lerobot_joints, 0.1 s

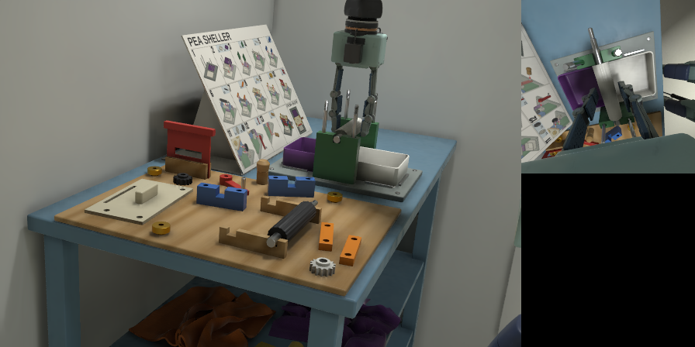R joints 22 29 -12 104 8 48 52, 440 -251 971, 0 0 -100, -100 -1 0, 48. Torso joints 389. Base. Camera 116 995 1262, 36 -88 -31, -91 -40 6
{"j1.pos": 22.3, "j2.pos": 28.8, "j3.pos": -11.6, "j4.pos": 104.5, "j5.pos": 7.6, "j6.pos": 47.6, "j7.pos": 51.9, "grip.pos": 35, "t1.pos": 389.2, "forward.pos": 0.0, "left.pos": 0.0, "turn_left.pos": 0.0}

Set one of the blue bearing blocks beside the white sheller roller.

{"j1.pos": 21.8, "j2.pos": 26.4, "j3.pos": -11.9, "j4.pos": 103.4, "j5.pos": 6.8, "j6.pos": 50.9, "j7.pos": 51.7, "grip.pos": 34, "t1.pos": 389.3, "forward.pos": -0.1, "left.pos": -0.1, "turn_left.pos": 0.0}
